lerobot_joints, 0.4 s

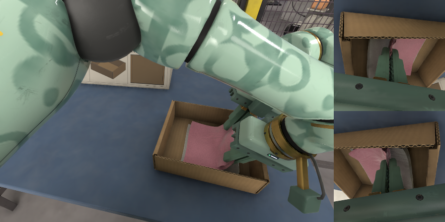R joints 122 34 -102 94 -85 83 30, 562 -85 50, -15 38 -91, -3 -92 -38, 3. L joints 138 -19 -111 83 -103 107 -126, 468 -82 49, 20 37 -91, 4 92 38, 3. Torso joints 123. Base. Head 12 44. Camera 256 17 374, 70 15 -70, 21 -98 0
{"right_j1.pos": 122.0, "right_j2.pos": 34.1, "right_j3.pos": -101.5, "right_j4.pos": 93.8, "right_j5.pos": -84.9, "right_j6.pos": 83.5, "right_j7.pos": 30.1, "right_grip.pos": 3, "left_j1.pos": 138.2, "left_j2.pos": -19.3, "left_j3.pos": -110.6, "left_j4.pos": 83.0, "left_j5.pos": -103.4, "left_j6.pos": 107.4, "left_j7.pos": -125.7, "left_grip.pos": 3, "t1.pos": 122.8, "forward.pos": 0.0, "left.pos": 0.0, "turn_left.pos": 0.0, "pan.pos": 12.1, "tilt.pos": 44.1}

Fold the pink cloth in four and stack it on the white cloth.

{"right_j1.pos": 122.0, "right_j2.pos": 33.9, "right_j3.pos": -101.6, "right_j4.pos": 93.7, "right_j5.pos": -84.9, "right_j6.pos": 83.6, "right_j7.pos": 30.2, "right_grip.pos": 24, "left_j1.pos": 138.2, "left_j2.pos": -19.0, "left_j3.pos": -110.5, "left_j4.pos": 83.4, "left_j5.pos": -103.5, "left_j6.pos": 107.1, "left_j7.pos": -125.4, "left_grip.pos": 24, "t1.pos": 122.9, "forward.pos": 0.0, "left.pos": -0.1, "turn_left.pos": 0.0, "pan.pos": 12.0, "tilt.pos": 44.1}
